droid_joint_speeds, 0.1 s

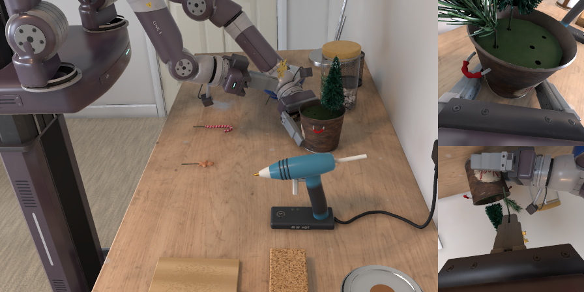R joints -8 -2 86 75 -15 -48 14, 538 -76 166, 87 32 -38, -29 95 14, 1. L joints -10 76 29 37 105 45 42, 649 -69 21, 45 -77 -45, -86 -51 0, 89. Torso joints 805. Camera 559 -1079 614, -13 84 -52, 99 11 -8

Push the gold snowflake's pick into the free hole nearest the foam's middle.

[0.08, 0.58, 0.05, -0.64, -0.01, -0.55, -0.23, 1.00, 0.01, -0.02, 0.01, 0.02, 0.00, 0.01, -0.01, 0.10, 0.000]
